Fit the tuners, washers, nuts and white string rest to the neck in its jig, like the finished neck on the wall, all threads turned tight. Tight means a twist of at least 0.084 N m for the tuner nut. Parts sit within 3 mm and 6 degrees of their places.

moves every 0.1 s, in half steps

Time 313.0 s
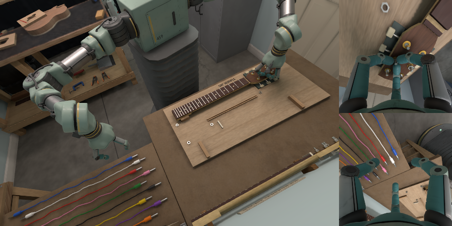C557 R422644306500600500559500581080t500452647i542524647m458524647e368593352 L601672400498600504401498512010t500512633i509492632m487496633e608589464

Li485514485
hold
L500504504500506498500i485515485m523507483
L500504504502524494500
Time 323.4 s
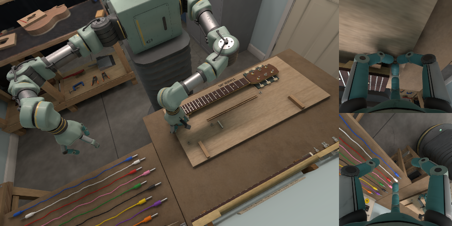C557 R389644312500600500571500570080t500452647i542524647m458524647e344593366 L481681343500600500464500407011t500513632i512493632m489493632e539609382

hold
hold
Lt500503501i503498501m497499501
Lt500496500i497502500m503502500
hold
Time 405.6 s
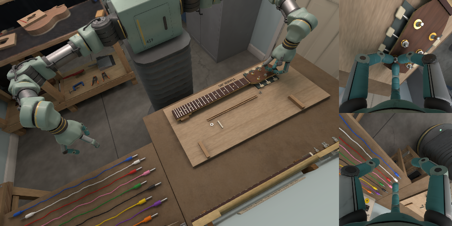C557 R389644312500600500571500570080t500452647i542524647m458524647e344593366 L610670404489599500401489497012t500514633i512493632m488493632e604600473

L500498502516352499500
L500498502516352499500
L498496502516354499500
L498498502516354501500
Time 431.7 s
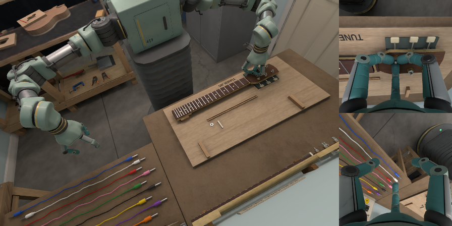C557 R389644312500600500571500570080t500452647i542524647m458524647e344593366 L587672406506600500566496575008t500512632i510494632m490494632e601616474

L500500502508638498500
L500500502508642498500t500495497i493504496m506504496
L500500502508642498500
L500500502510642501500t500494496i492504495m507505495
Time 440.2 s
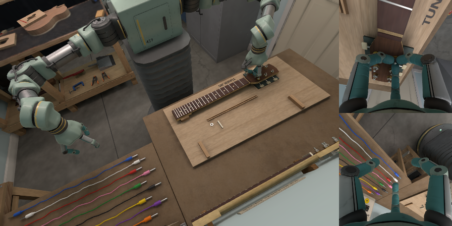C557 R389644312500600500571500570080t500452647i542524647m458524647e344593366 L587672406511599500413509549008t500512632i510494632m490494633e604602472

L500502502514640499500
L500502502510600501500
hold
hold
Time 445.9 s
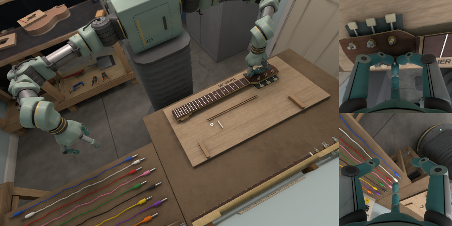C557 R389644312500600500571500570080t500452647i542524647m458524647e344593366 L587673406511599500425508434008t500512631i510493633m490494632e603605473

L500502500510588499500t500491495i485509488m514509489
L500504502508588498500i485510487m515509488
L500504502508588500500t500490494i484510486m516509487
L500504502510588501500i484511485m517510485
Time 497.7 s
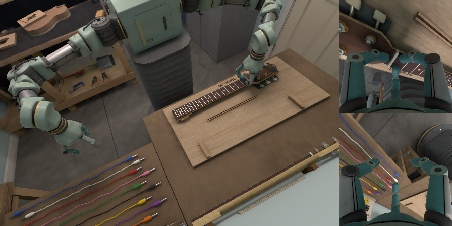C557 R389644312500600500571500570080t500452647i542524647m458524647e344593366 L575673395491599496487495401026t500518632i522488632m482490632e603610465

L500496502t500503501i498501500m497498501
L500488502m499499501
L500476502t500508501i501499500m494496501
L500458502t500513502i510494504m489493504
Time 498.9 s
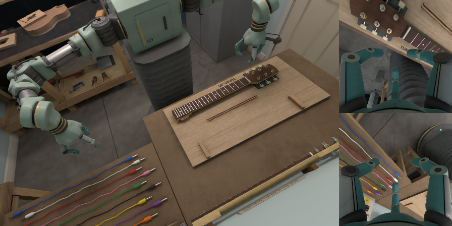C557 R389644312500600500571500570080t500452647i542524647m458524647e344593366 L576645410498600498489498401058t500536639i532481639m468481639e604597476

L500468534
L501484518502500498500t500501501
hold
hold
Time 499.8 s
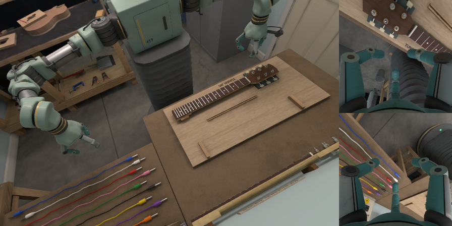C557 R389644312500600500571500570080t500452647i542524647m458524647e344593366 L579643414500600500495500400051t500534637i528484635m472484635e603596479

L597558475500444500500i491505498m509505498
L610564472500436500500i490506499m510506499
L614566470500434500500t500498500i490506500m510506500
L608564471500436500500t500497500i495503500m505503500
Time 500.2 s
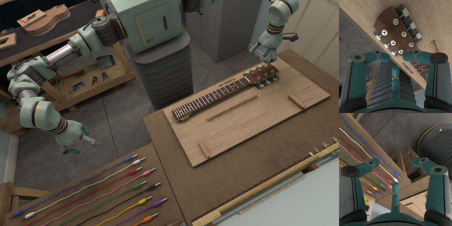C557 R389644312500600500571500570080t500452647i542524647m458524647e344593366 L596654409499600500530500405027t500526633i517490633m483491633e603599479

L597560475500442498500t500496500i496502500m504502500
L569554484498456498500t500493500
L541546490498472498500
L516538497498486498500t500495500
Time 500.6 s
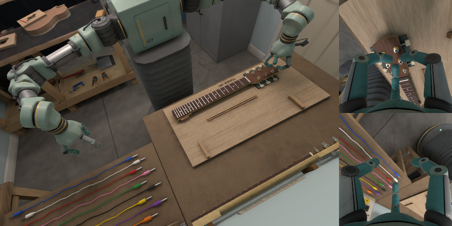C557 R389644312500600500571500570080t500452647i542524647m458524647e344593366 L610664405499600500556501417017t500519633i513492633m487492633e603603475

L506530500
L500526502t500498498i497502498m504502498
L498522502t500497500i500501500m501500500
L498516502t500498499i498501499m502501499
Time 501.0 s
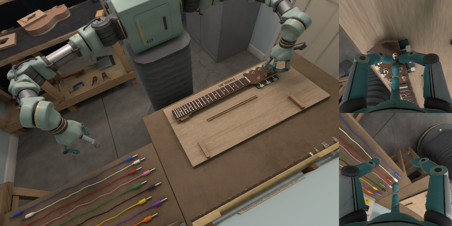C557 R389644312500600500571500570080t500452647i542524647m458524647e344593366 L611669405500600500558500418012t500516632i512493632m489493632e603605475

Lt500499501i501499501m499499501
hold
hold
L500494502m499500500
L500492500500500502500
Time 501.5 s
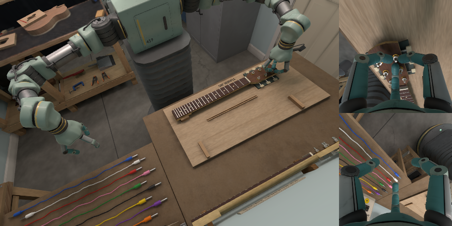C557 R389644312500600500571500570080t500452647i542524647m458524647e344593366 L611670405500600500558500418013t500515633i512493633m488493633e603605475

L500496500499500512500
L500504500499500522500
L500514502501500520500
L500518502t500495500i496502500m504502500
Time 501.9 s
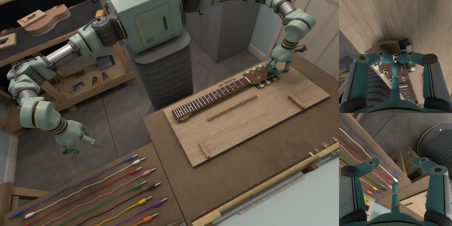C557 R389644312500600500571500570080t500452647i542524647m458524647e344593366 L611671405491600500557505418013t500515633i512493633m488493633e603606474

L500514502500500504500i496503500
Lt500495500i496503500m504502500
Lt500498499i497502498m503502498
Lt500497497i495503496m505503496
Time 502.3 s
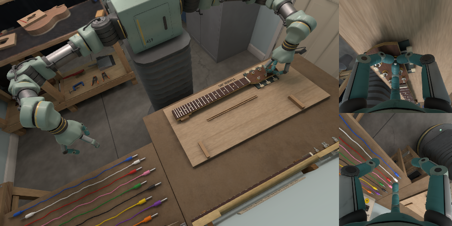C557 R389644312500600500571500570080t500452647i542524647m458524647e344593366 L611672404489599500557506418008t500512634i510494634m490494633e603606474

L500502502500508500500
L500502502500516500500
L500502502498522500500
L500500502498522500500
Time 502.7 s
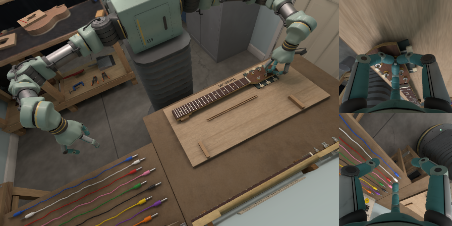C557 R389644312500600500571500570080t500452647i542524647m458524647e344593366 L611673404489599500551506414008t500512632i510493633m490494632e603606473

L500500502496524500500
L500500502498524500500
L500500502498524500500
L500502502498524500500t500496498i495505496m507502497
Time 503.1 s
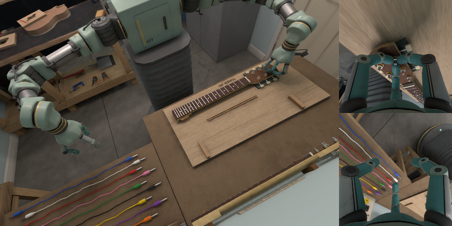C557 R389644312500600500571500570080t500452647i542524647m458524647e344593366 L611673405489599500539505408008t500512632i510493633m489495632e603606473

L500502502496524500500t500495497i494506495m508502496
L500502502496524498500m509503495
L500502502496524498500t500494496i493508494m510503494
L500502502498524500500
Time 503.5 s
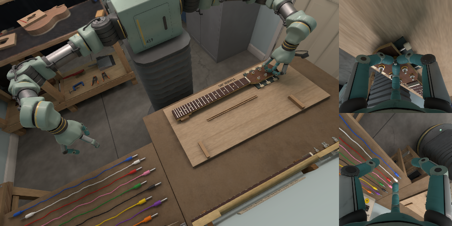C557 R389644312500600500571500570080t500452647i542524647m458524647e344593366 L611673404489599500527503404009t500512632i510492633m489495633e603606473

L500502502498524500500t500493496i492509493m511503493
L500502502498524500500t500492495i491510492m512503492
L498502502498526500500i490510491m514504491
L498502502498526500500
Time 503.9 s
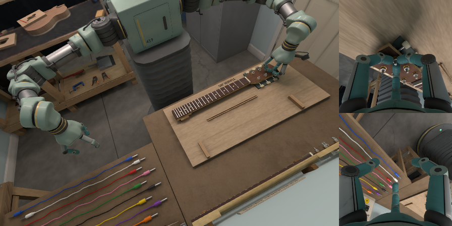C557 R389644312500600500571500570080t500452647i542524647m458524647e344593366 L611673404489599500513501401009t500512633i510492633m488495633e603606473

L498502502498526500500t500491494i489512490m516504490
L498502502496524500500
L498502502496524500500t500490493i488513488m517504488
L500502504498524500500
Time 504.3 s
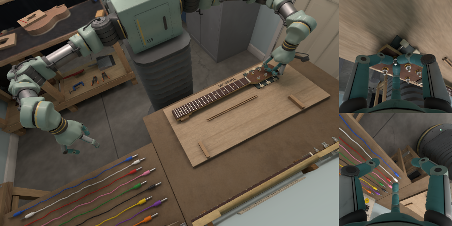C557 R389644312500600500571500570080t500452647i542524647m458524647e344593366 L611673404489599500500500400010t500512633i510491633m488496633e603606473

L500502502498518500500t500489492i487514487m519504487
hold
Lt500488491i486515485m521504485
hold
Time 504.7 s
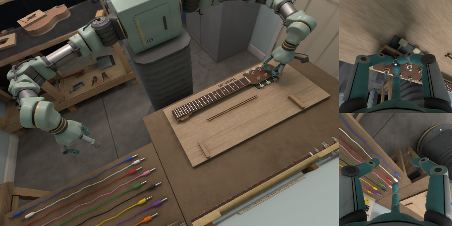C557 R389644312500600500571500570080t500452647i542524647m458524647e344593366 L611673404489599500492499400010t500512633i510491633m488496633e603605473

Lt500487491i485516484m522504484
L500502502500504500500
L500502502498522500500t500486490i484517482m523505482
L500502502496542500500
L500502502494558500500
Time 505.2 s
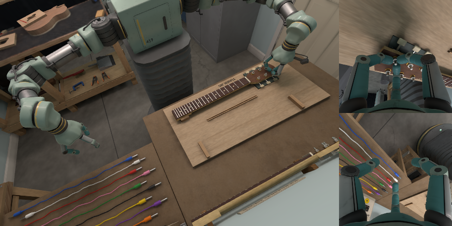C557 R389644312500600500571500570080t500452647i542524647m458524647e344593366 L611673404489599500478498402009t500512633i510491633m488496633e603605473

L500502504494562500500i484518482m524504482
L500502504494546500500
hold
hold
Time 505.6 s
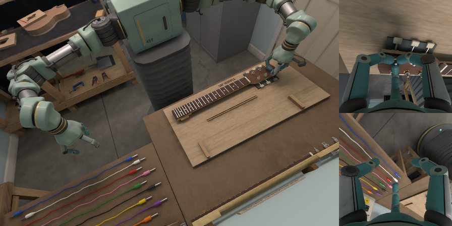C557 R389644312500600500571500570080t500452647i542524647m458524647e344593366 L611673405489599500456495411008t500512633i510494632m490494632e603605473

hold
hold
L498502502498520500500
L498502502496542500500
L498502502494560500500i484515484
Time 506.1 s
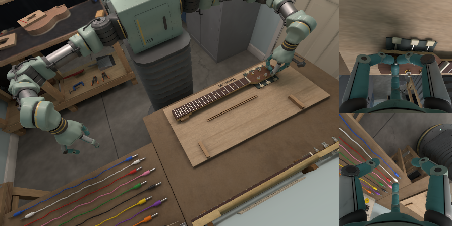C557 R389644312500600500571500570080t500452647i542524647m458524647e344593366 L611673405489599500447494415008t500511633i510494632m490494632e603605474

L500502502494562500500
L500502502496544500500
L500502502498524500500
hold
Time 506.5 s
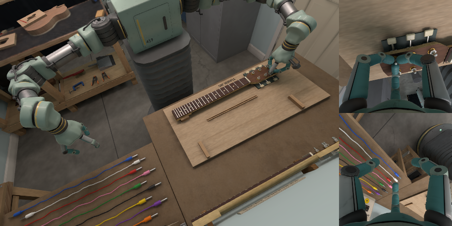C557 R389644312500600500571500570080t500452647i542524647m458524647e344593366 L611672405489599500427492433008t500511633i510494632m490494632e603604473

hold
hold
L500500502t500493495i491508493m512504493
L500496502t500499500i499500500m501500500
L498484502t500502500i501499500m499499500
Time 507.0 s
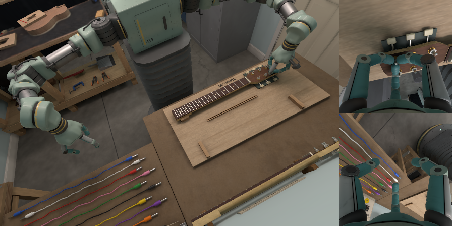C557 R389644312500600500571500570080t500452647i542524647m458524647e344593366 L611672405489599500426492433008t500512633i510494632m490494632e603604473

L498474502500502498500t500501500i501500500
L498466502499500488500t500502500i502499500m498499500
L496462502499500478500t500504500i504498500m496498500
L496452504499500480500t500512500i511494500m489494500
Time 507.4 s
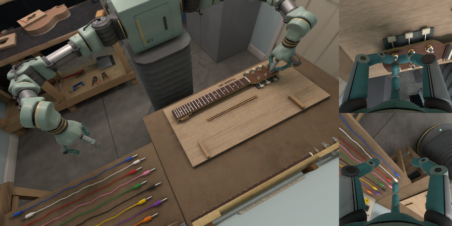C557 R389644312500600500571500570080t500452647i542524647m458524647e344593366 L611668404494600500425496434012t500514633i512493632m488493632e604602474

L492442504501498488500t500519501i517490502m483491502
L467436510500480496500t500519505i519489507m481490507
L437436519500462498500t500513506
L412438528500446500500
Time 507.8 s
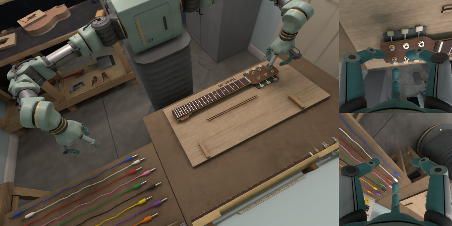C557 R389644312500600500571500570080t500452647i542524647m458524647e344593366 L606658406500600500432500427054t500535637i530482638m469483638e604599477

L400438531500440500500
L396440531500438502500
L398442531500440502500
L406446527500442502500
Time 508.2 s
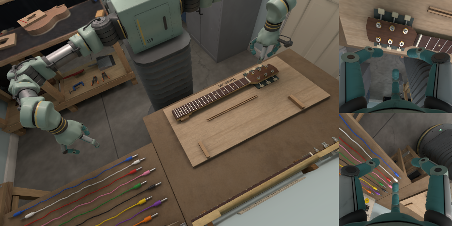C557 R389644312500600500571500570080t500452647i542524647m458524647e344593366 L589648411500600499461500408059t500536639i533481639m467481639e603597480

L417452526502448502500
L435466521502460500500t500501500
L455478516502474500500
L478490509500486500500t500501500
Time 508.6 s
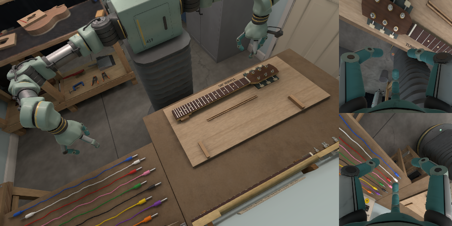C557 R389644312500600500571500570080t500452647i542524647m458524647e344593366 L577642414501600500486500401060t500537639i533481639m467481639e604596478

hold
L498498502
hold
hold
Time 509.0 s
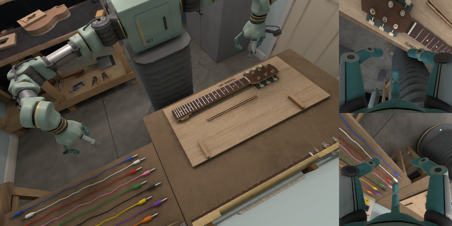C557 R389644312500600500571500570080t500452647i542524647m458524647e344593366 L576641415500600500489500401060t500538639i533481639m467481639e604596478

L518512503t500495496i492505493m508504493
L540526502500502500500t500488493i489506493m511506493
L568546503i490506495
L588558503500504500500i492505498m508505498
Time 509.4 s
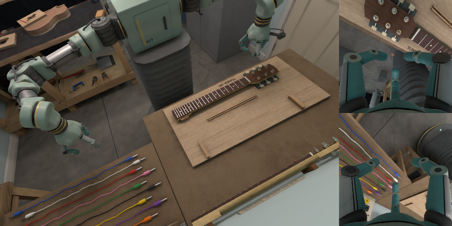C557 R389644312500600500571500570080t500452647i542524647m458524647e344593366 L583646414500600500488500401038t500527633i523487633m477487633e603597481

L600566505500504500500i489507499m511506499
L602570505500506500500t500498500m510506500
L596566505t500497500i495503500m504502500
L584560502498504500500t500496500i497502500m503502500
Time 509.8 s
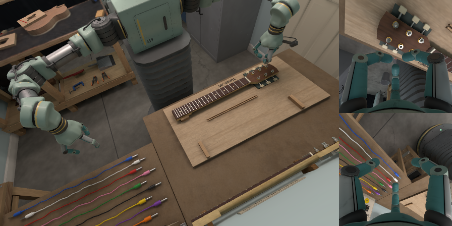C557 R389644312500600500571500570080t500452647i542524647m458524647e344593366 L600658415499600501485501401022t500524633i514492633m486492633e603599485

L558552503t500494500
L532544502t500495500
L512538503496502504500t500495500i499500500
L502532502490500507500t500495500
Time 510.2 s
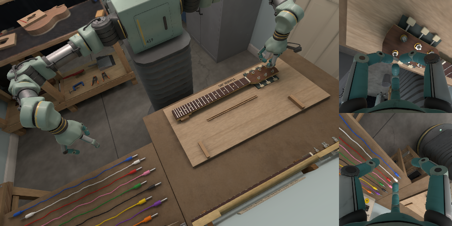C557 R389644312500600500571500570080t500452647i542524647m458524647e344593366 L606666415498600499484499401016t500518633i513493633m487493633e602601485

L500528502487500511500t500497498i495502497m505503497
L500524504485500511500t500498500i499500500m501500500
L500516502490500509500i501500500
Lt500499501m498499501
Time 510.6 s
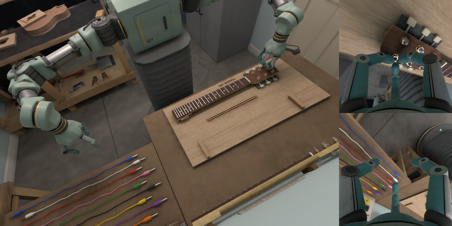C557 R389644312500600500571500570080t500452647i542524647m458524647e344593366 L606671415492599492484491402012t500515632i512493632m489493632e602601488

hold
hold
hold
L500506502
L500514504t500496500i497502500m503502500
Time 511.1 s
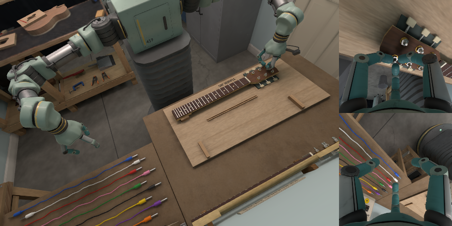C557 R389644312500600500571500570080t500452647i542524647m458524647e344593366 L606671414491599492484490402013t500514633i513493632m488493632e602601488

L500514504t500495500i496502500m504502500
Lt500495500
Lt500500499i499500500m501500500
Lt500497497i495503496m505503496
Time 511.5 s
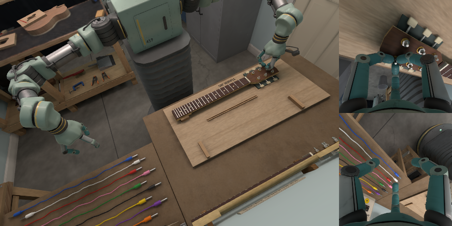C557 R389644312500600500571500570080t500452647i542524647m458524647e344593366 L606672415491599492484490402009t500512633i511494633m489494633e602601488

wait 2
Li494503496
Lt500495497m506503496
L500502502500502500500i493504495m507504495
L500502502500504500500
L500502502500506498500t500494496i491505494m508505494
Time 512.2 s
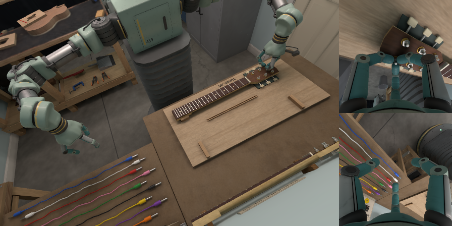C557 R389644312500600500571500570080t500452647i542524647m458524647e344593366 L606673415491599492483490402009t500512632i511494632m489494632e602601488

L500502502500506498500
L498502502500508498500t500493496i490506493m510505493
L498502502500514500500
L498502502498520500500t500492495i489507492m511506492
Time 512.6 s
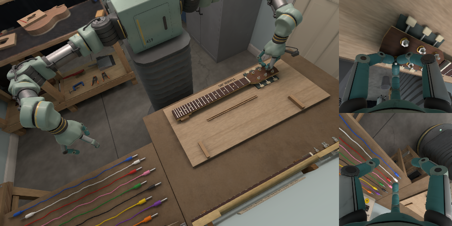C557 R389644312500600500571500570080t500452647i542524647m458524647e344593366 L606673415492599492478490403009t500512632i511493632m489494632e602601488

L498502502498526498500i489507491m512506491
L498502502498528498500t500491494i488508490m513506490
L498502502498530498500
L498502502498530498500t500490494i488509490m514506490
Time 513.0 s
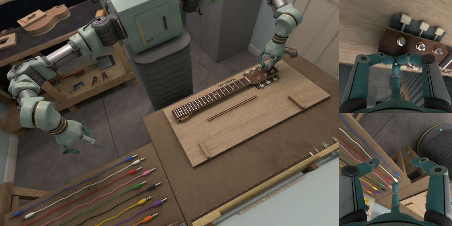C557 R389644312500600500571500570080t500452647i542524647m458524647e344593366 L606673415492599492464489408008t500512632i510493632m489495632e602601488

L498502502498528498500t500490493i487510489m515506489
L500502502498520498500
Lt500489493i487511488m517506488
Lt500489492i486512487m517506487
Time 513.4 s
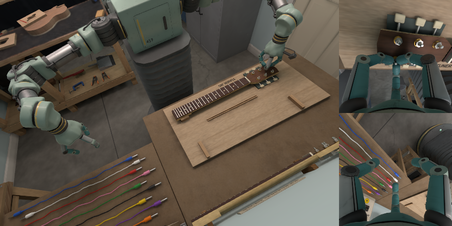C557 R389644312500600500571500570080t500452647i542524647m458524647e344593366 L606673415492599492452489413008t500511632i510492632m489495632e602601488

Lt500488492i486512486m518507486
hold
Lt500487491i485513485m519507485
Li484514484m520507484
L498502502500502500500
L498502502500510500500
L498502502498518498500
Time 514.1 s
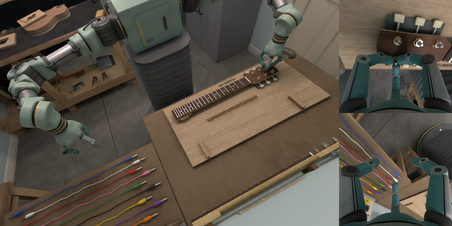C557 R389644312500600500571500570080t500452647i542524647m458524647e344593366 L606673415491599492450489414008t500511632i510492632m489495632e602601488

L500502502498526498500
L500502502498528498500
L500502502498530498500
L498502502498528498500
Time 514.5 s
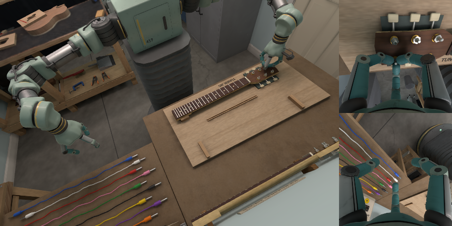C557 R389644312500600500571500570080t500452647i542524647m458524647e344593366 L606673415491599492437488423008t500511632i510493632m489495632e602601488

L498502502498520498500
Li485515484m521506485
hold
hold
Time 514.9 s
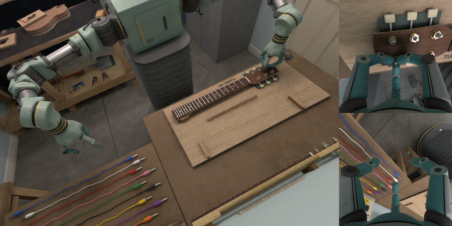C557 R389644312500600500571500570080t500452647i542524647m458524647e344593366 L606673415492599492433488427008t500511632i510493632m489495632e602601488

L500502502500510500500
L500502502498518498500
L500502502498524498500
L500502502498526498500
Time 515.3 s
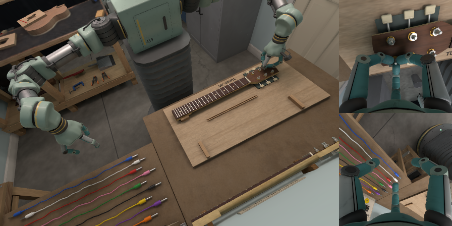C557 R389644312500600500571500570080t500452647i542524647m458524647e344593366 L606673415492599492427488433008t500511632i510493632m489495632e602601488

L500502502498526498500i485516483m521505484
L500502502498524498500
L500502502498518498500
hold
